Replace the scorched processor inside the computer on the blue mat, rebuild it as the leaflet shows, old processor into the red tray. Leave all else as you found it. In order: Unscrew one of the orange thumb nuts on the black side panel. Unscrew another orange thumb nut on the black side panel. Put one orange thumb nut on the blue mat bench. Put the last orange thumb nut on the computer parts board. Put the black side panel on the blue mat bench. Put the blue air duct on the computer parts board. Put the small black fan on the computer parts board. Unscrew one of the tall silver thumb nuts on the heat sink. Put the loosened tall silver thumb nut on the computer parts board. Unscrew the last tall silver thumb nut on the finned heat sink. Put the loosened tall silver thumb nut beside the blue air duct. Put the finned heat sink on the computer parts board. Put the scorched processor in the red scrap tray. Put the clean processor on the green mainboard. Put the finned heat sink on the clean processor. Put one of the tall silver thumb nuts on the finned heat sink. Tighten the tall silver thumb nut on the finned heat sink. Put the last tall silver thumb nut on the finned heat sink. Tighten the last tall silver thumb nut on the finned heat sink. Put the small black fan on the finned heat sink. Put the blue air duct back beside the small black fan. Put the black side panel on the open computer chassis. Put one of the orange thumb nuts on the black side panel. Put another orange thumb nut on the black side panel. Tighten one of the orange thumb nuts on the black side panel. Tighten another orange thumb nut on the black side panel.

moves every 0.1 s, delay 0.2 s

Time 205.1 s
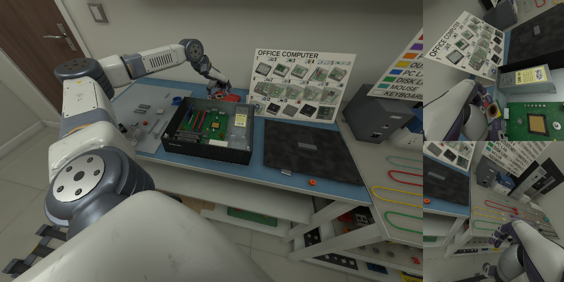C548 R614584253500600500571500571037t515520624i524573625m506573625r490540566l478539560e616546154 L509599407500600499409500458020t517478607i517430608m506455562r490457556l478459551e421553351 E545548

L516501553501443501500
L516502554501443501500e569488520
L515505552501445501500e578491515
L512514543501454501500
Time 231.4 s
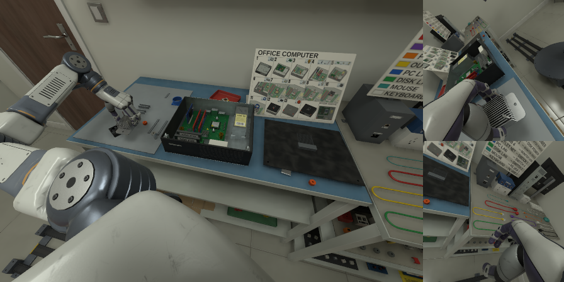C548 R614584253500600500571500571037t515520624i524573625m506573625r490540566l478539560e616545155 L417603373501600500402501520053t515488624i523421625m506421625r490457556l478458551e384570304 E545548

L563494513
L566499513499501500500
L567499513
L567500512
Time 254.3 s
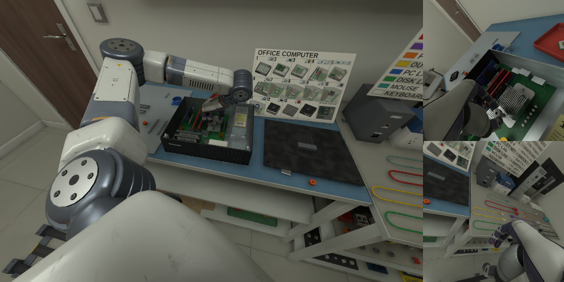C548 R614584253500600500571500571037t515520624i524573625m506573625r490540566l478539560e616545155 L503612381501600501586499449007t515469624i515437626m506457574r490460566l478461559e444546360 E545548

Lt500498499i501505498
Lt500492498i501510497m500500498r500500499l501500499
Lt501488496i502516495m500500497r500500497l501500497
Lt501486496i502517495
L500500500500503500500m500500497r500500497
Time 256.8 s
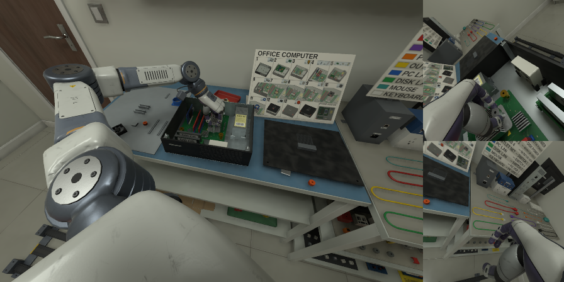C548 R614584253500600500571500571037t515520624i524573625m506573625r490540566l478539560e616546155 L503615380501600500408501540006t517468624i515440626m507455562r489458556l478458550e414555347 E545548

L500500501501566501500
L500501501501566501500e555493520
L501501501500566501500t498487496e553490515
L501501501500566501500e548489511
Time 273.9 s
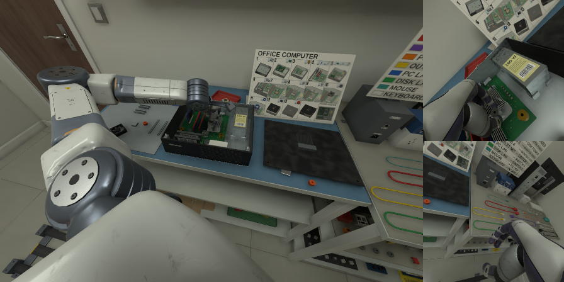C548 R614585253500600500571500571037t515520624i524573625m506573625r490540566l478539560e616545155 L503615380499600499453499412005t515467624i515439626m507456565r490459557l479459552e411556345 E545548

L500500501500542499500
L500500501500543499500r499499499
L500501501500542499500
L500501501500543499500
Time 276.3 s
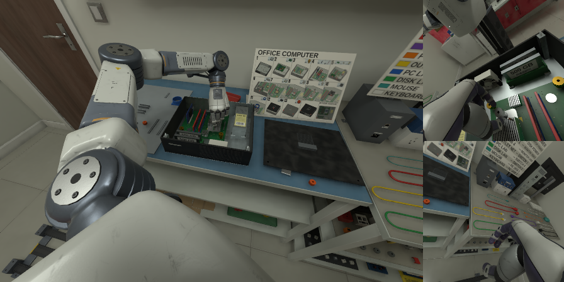C548 R614584253500600500571500571037t515520624i524573625m506573625r490540566l478539560e616546155 L503612380500600500482500598013t516473624i515432625m507456567r490460560l478460554e442548360 E545548

L499500499500435500500m499499503l500500503
L499500499500439499500m500500502r500500502
L499500499500443499500m500500502r500500502l500500501
L500500500500448499500m500500502r500500502
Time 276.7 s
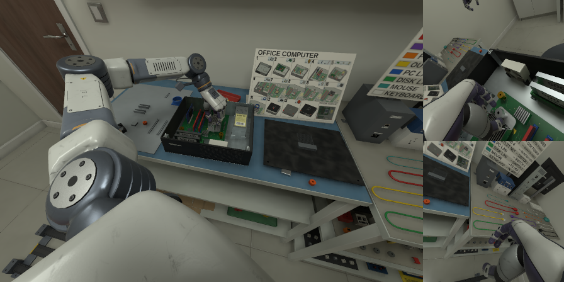C548 R614584253500600500571500571037t515520624i524573625m506573625r490540566l478539560e616546155 L503612380499600500413499549013t515472624i515433625m506456572r490459563l478461559e421552351 E545548

L501500499500453500500m500500502r500500502
L501500499501455500500
L500500499501456500500
L500499500500456500500
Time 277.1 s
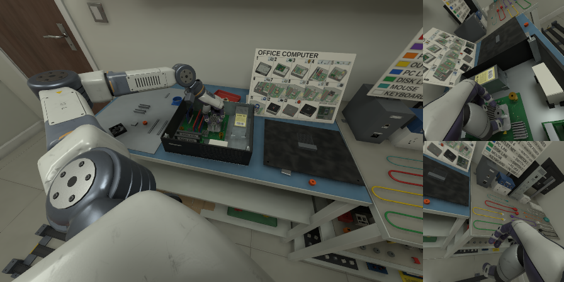C548 R614584253500600500571500571037t515520624i524573625m506573625r490540566l478539560e616546155 L503612380500600499402499482013t515473624i515433625m506456574r490459565l478461559e408557342 E545548

L500499500500456500500
L501500500500454500500
L501500500500452500500
Re499500500 L501500501500449500500e528487524
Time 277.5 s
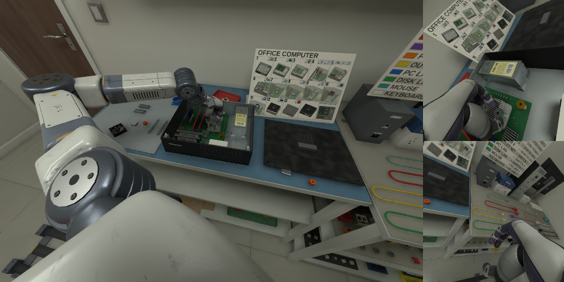C548 R614584253500600500571500571037t515520624i524573625m506573625r490540566l478539560e616546155 L503612380500600499428499430013t515473624i515433625m506456574r490459566l478461559e405558340 E545548

L500501501500445501500
L500500501500440501500
L500501500500437502500e559477533
L501500500499435502500
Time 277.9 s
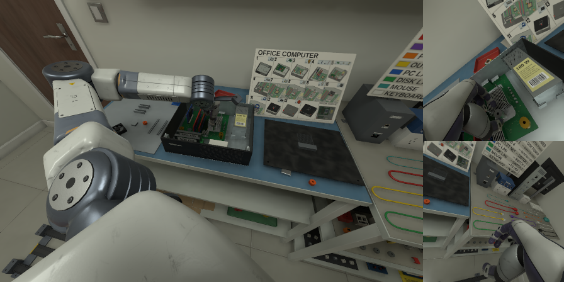C548 R614584253500600500571500571037t515520624i524573625m506573625r490540566l478539560e616546155 L503612381501600499491499400013t515473624i515433625m506456574r490459566l478461559e415553347 E545548

L500499501499434502500
L500501499499438502500t500496500i500504500
L500506499499458502500
L500511499i500504500e518501505
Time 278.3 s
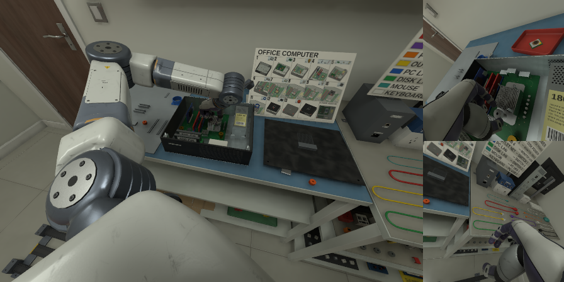C548 R614583253500600500571500571037t515520624i524573625m506573625r490540566l478539560e616545155 L503611381502600500570499429013t515472624i515433625m506456574r490459566l478461559e436546358 E545548

L499509499499496501500t499497500i500504500
Lt500497500i500499500
Li500499500
L500501500t500497499i501505499
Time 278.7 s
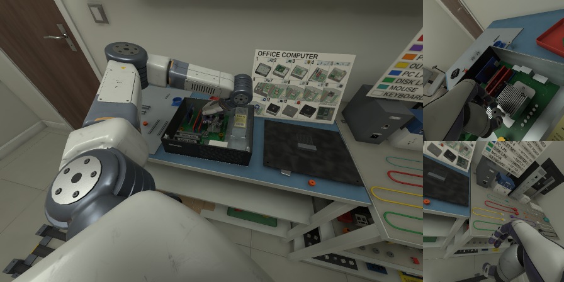C548 R614585253500600500571500571037t515520624i524573625m506573625r490540566l478539560e616546155 L503615380501600500587500450007t515469624i515437626m506456574r490459566l478461559e445548361 E545548

Lt501493498i502512497m500500497r500500498l501499498
L500501501500514500500t500495498i501510497r500500497
L500501501500537500500i501507498m500500497l501500497
L500501500500557500500i501507498m500500497r500500497l500500498
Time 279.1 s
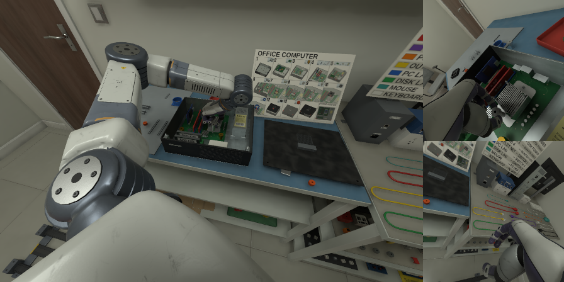C548 R614585253500600500571500571037t515520624i524573625m506573625r490540566l478539560e616546155 L503616380500600500586500449005t515468624i516438625m506456573r490459565l479461558e445548361 E545548

L500500500500564499500t500493498i501508498m500500497r500500497l500500498
L500500500500566499500t501491498i502509497m500500497l500500498
L500500500500564499500t501490498i502511497m500500497r500500497l501499498
L500500500501561499500t501487496i502513496m500500497l501499498
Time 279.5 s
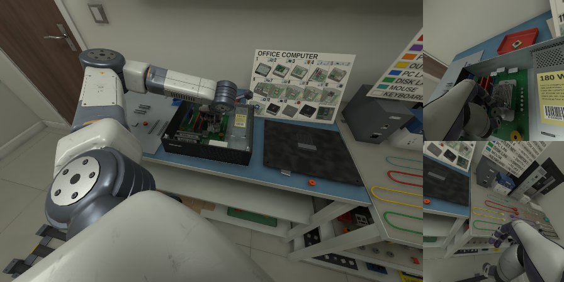C548 R614585253500600500571500571037t515520624i524573625m506573625r490540566l478539560e616546155 L503616380500600499530499404006t515468624i515439625m506456569r490459561l479460556e431550357 E545548

L500500500501556499500t501487496m500500497r500499497l500499498
L500501500500552499500m500500497l500500498
L500501501500548499500m500500497r500499498l500499498e478511480
L500500501500544498500m500499498
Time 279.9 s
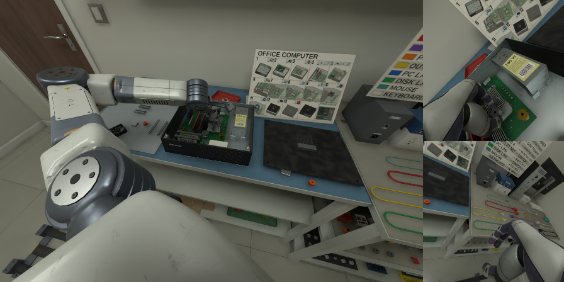C548 R614585253500600500571500571037t515520624i524573625m506573625r490540566l478539560e616546155 L503616380499600500452499412005t516467624i515439625m506456566r490459558l479459553e411556345 E545548

L500500501500542499500
L500501501499543499500m500499499r500499499
L501501500499543500500
L501501500500543500500t496488496i502514495r499499499
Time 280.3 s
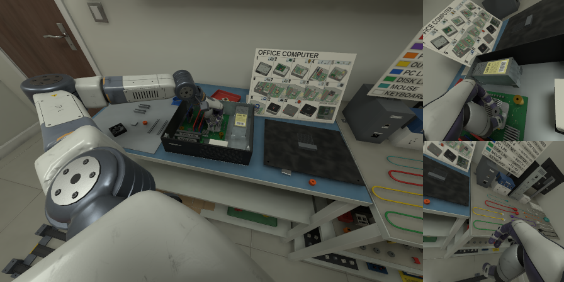C548 R614583253500600500571500571037t515520624i524573625m506573625r490540566l478539560e616546155 L503615381500600500411500455005t519467624i515439625m507455563r490458557l478458551e405558339 E545548

L501501501500542500500
Re499500500 L500500501500539500500e521490517
L500500501500537500500
L500500501500536500500
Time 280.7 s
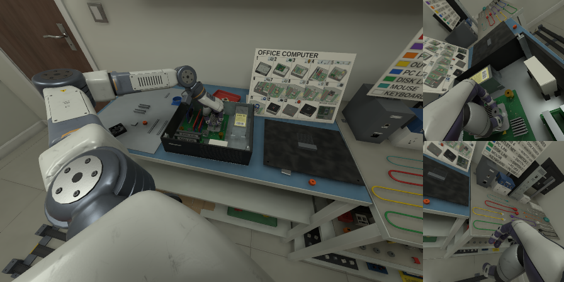C548 R614584253500600500571500571037t515520624i524573625m506573625r490540566l478539560e616545155 L503615381500600500400500510006t517467624i515439625m507455563r490458556l478458551e409556343 E545548

L500501501500537500500
L500501501500536500500
L500501501500537500500e532489517
L500500501500537501500
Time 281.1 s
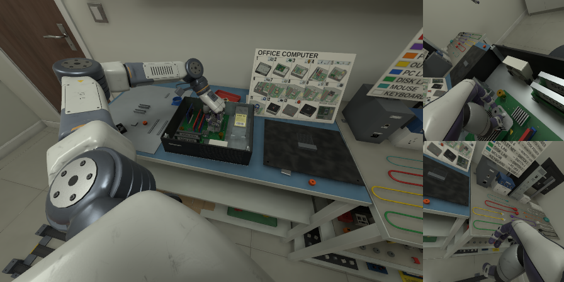C548 R614584253500600500571500571037t515520624i524573625m506573625r490540566l478539560e616546155 L503615381500600500417501556006t517467624i515439625m507455563r489458556l478458551e418553350 E545548

L500500501500536501500
L500501501500536501500
L500501501500536500500
L500501501501537501500t495488496r500499500
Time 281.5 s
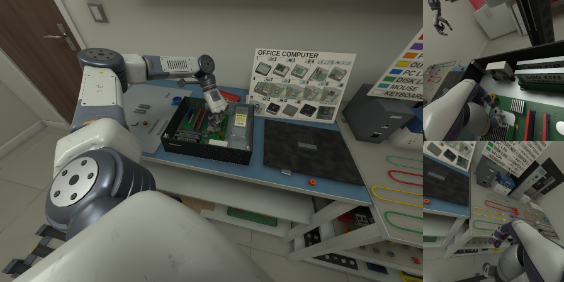C548 R614584253500600500571500571037t515520624i524573625m506573625r490540566l478539560e616546155 L503615381501600499452501588005t518467624i515439625m507455563r489458556l478458551e430550356 E545548

L500501501501537501500e530494508
L500501500501537501500
L499500501500530501500
L499500501500516501500t493489496i503515495
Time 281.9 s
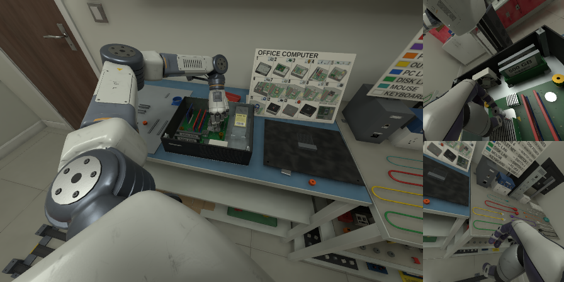C548 R614584253500600500571500571037t515520624i524573625m506573625r490540566l478539560e616546155 L503615381501600499499501600005t519466624i515438625m507455563r490457556l478458551e442549360 E545548

hold
L501500501501501500500
hold
L501500500500500500500
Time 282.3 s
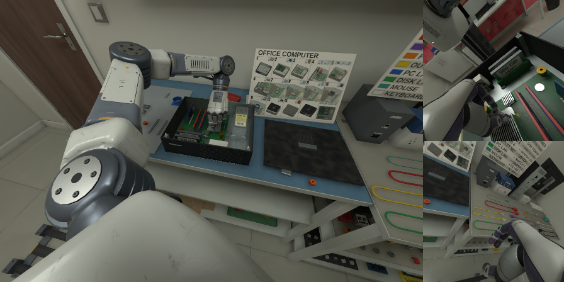C548 R614584253500600500571500571037t515520624i524573625m506573625r490540566l478539560e616546155 L503615381501600499519501598005t517466623i516438625m507455563r490457556l478458551e447548361 E545548

hold
hold
hold
Lt495491498i501513496
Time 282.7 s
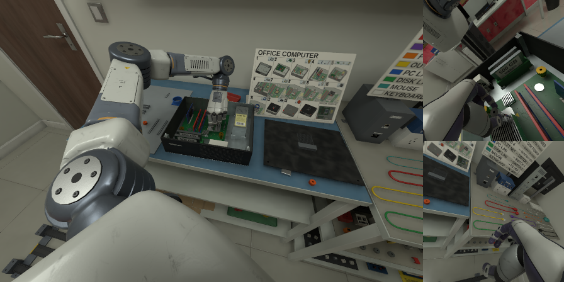C548 R614584253500600500571500571037t515520624i524573625m506573625r490540566l478539560e616546155 L502615381501600499519501598004t517466623i516438625m507455563r490457556l478458551e447548361 E545548

Lt498496499i501506498
Lt500501500i500499500
Lt500503500i500497500
Lt499504500i500496500
Lt499503500
hold
Lt500501500i500499500m500501504r500501502l500501502
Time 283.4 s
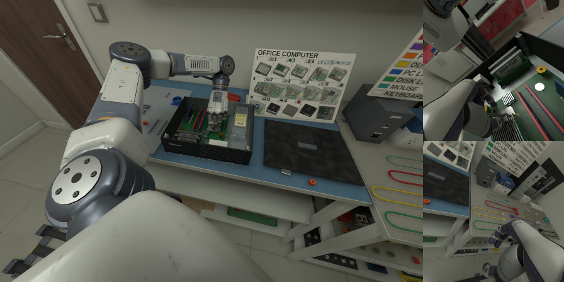C548 R614584253500600500571500571037t515520624i524573625m506573625r490540566l478539560e616546155 L502615381501600499519501598009t517469624i516435625m507455563r490457556l478458551e447548361 E545548

Lt499502500i499499500m500501506r500502506l500501503
Lr500501504l501503504
Lt498502501m500500504r500503504l501501505
Lr500502504l500500503
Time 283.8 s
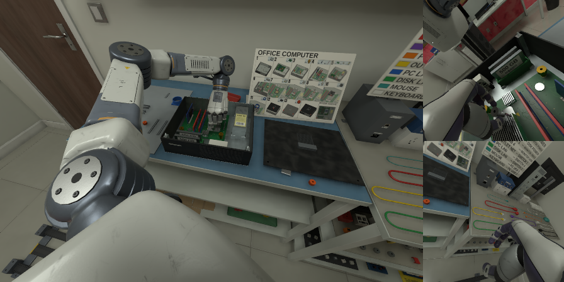C548 R614584253500600500571500571037t515520624i524573625m506573625r490540566l478539560e616546155 L502615381501600499519501598012t517471624i516433625m507456567r490459560l478459554e447548361 E545548

Lt499501500m500500502l500500503
Lm500500502
Lt500501500m500500502r500499501
Lm500500502r500499501l501500501
Lm499500502r500499501
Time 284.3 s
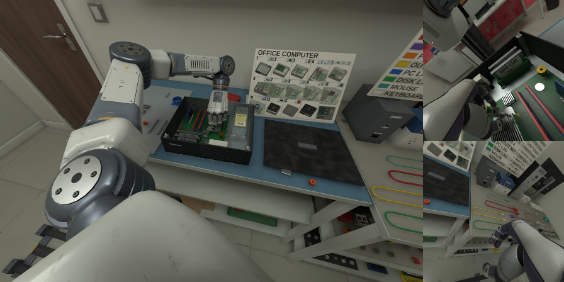C548 R614584253500600500571500571037t515520624i524573625m506573625r490540566l478539560e616546155 L502615381501600499519501598014t515473624i515433625m507456571r490461564l478461558e447548361 E545548

L500501500501501501500
Lm500500502r500500501
hold
hold
L500494500t500501500
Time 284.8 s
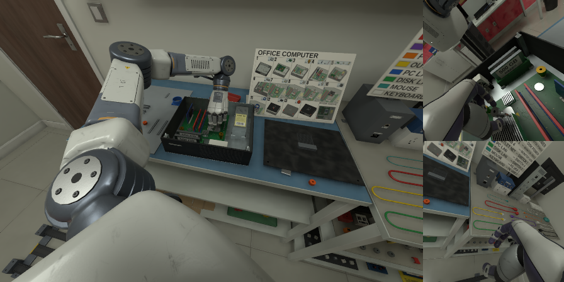C548 R614584253500600500571500571037t515520624i524573625m506573625r490540566l478539560e616546155 L502615381500600500520500598014t515473624i515433625m506456573r490460566l479461559e447548361 E545548

L501486500
L501473500
L500465502500497499500
L496462509500487499500e490488496
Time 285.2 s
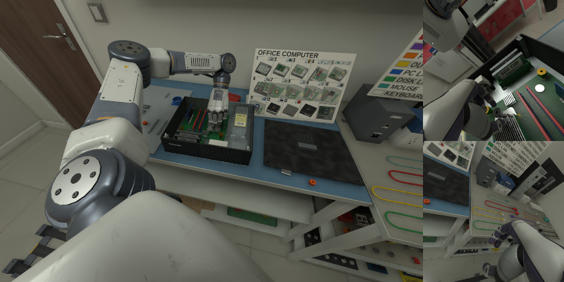C548 R614584253500600500571500571037t515520624i524573625m506573625r490540566l478539560e616546155 L503612381500600500520500598015t515474625i515433625m507456574r490460566l479461559e447547361 E545548

L492467517500475500500
L487479526499462501500
L484491532499453500500
L482499535500448500500e472505492
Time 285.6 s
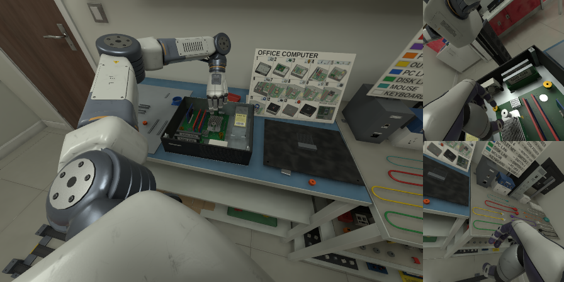C548 R614584253500600500571500571037t515520624i524573625m506573625r490540566l478539560e616546155 L501598385500600500498500600015t515474624i515433625m507456574r490460566l479461559e443543360 E545548

L483500536500447500500e470504489
L483500535500448500500e470504488
L483500534500449500500
L483501534501448500500
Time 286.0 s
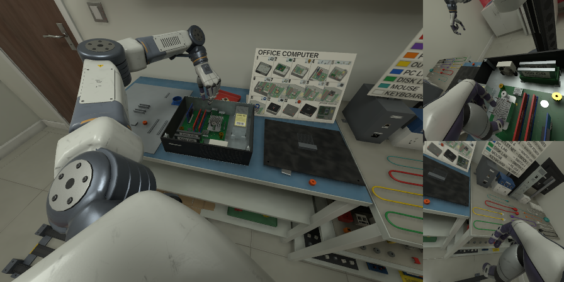C548 R614584253500600500571500571037t515520624i524573625m506573625r490540566l478539560e616546155 L494597399500600499434501575015t515474624i515433625m507456574r490460566l479461559e434545357 E545548

L483501535501447500500
L483500535501448500500
L483500535501448500500
L484500535501448500500
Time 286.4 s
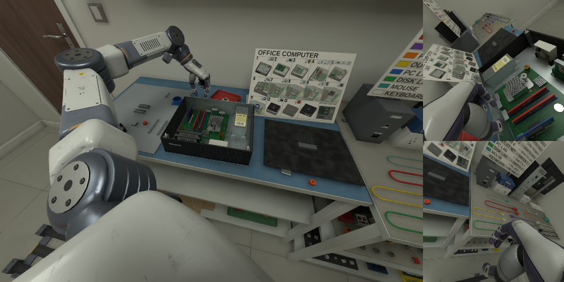C548 R614584253500600500571500571037t515520624i524573625m506573625r490540566l478539560e616546155 L487597412500600499401500514015t515474625i515433625m507456574r490460566l479461559e422548352 E545548

L484500535501448500500
L484500535501448501500
L485501534501449501500e500497499
L485507533501450501500e505493503
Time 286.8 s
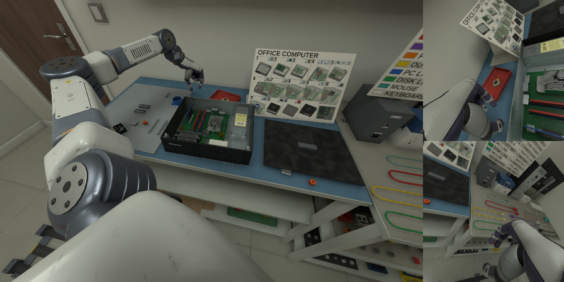C548 R614584253500600500571500571037t515520624i524573625m506573625r490540566l478539560e616546155 L481597426501600498416500446015t515474625i515433625m507456574r490460566l479461559e415551348 E545548

L487514531501454501500e511494507
L491524522501468501500
L495531513501482501500
L498535504501493501500
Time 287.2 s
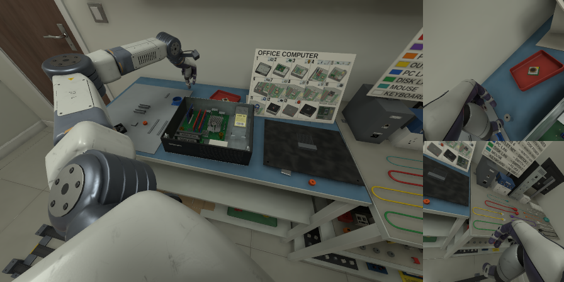C548 R614584253500600500571500571037t515520624i524573625m506573625r490540566l478539560e616545155 L475601438501600498465499406015t515474625i515433625m507456574r490460566l479461559e416550349 E545548

L499534501
L500522499
hold
hold
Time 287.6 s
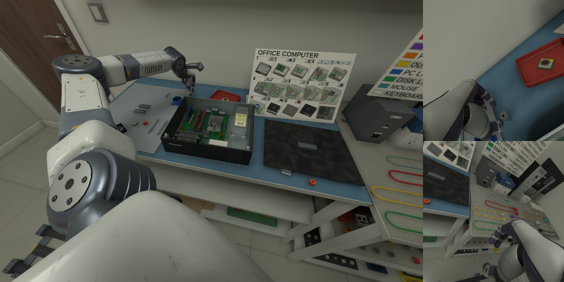C548 R614584253500600500571500571037t515520624i524573625m506573625r490540566l478539560e616546155 L474613440501600499475499403015t515474625i515433625m507456574r490460566l479461559e419551350 E545548

R500500500
hold
L500506500
L500515500
L499519500
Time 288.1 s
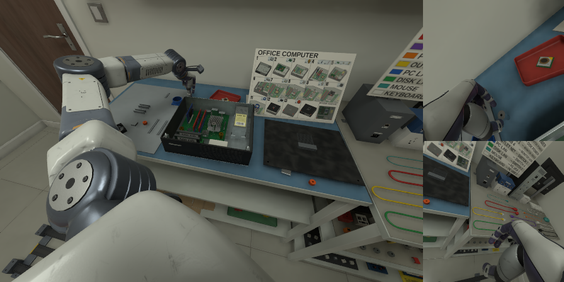C548 R614584253500600500571500571037t515520624i524573625m506573625r490540566l478539560e616546155 L474614440501600500475500403015t515474625i515433625m507456574r490460566l479461559e419552350 E545548

L499515500
L500508500t500494500i500505500
hold
Li500505500
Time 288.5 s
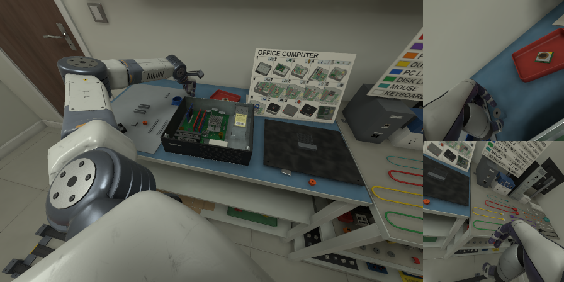C548 R614584253500600500571500571037t515520624i524573625m506573625r490540566l478539560e616546155 L473620440501600499475500403015t515474625i515433625m507456574r490460566l479461559e420552351 E545548

Lt500495500i501506500
Lt500495500i501506500
Lt500496499i500504499
Lt501491497i501509497m500500498r500499498l500500498
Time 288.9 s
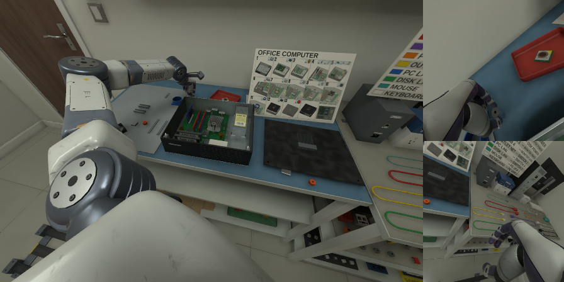C548 R614584253500600500571500571037t515520624i524573625m506573625r490540566l478539560e616546155 L474621440501600500475500403007t515469625i515437626m507456574r490460566l479461559e420552351 E545548

Lt501486495i502514495m500500497r500500497
Lt501485495l501500497
Lt501484495i502515495m500500497r500500497
Lm500500497r500500497l501499498
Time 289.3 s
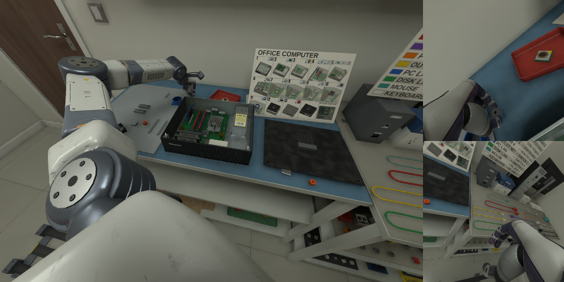C548 R614584253500600500571500571037t515520624i524573625m506573625r490540566l478539560e616546155 L474621440501600500475500403005t515468624i515439626m507456572r490460564l479461558e420552351 E545548

Li503515495m500500497l500500498
Lm500500497r500500497l500500498
hold
Lm500500497r500499497l500499498
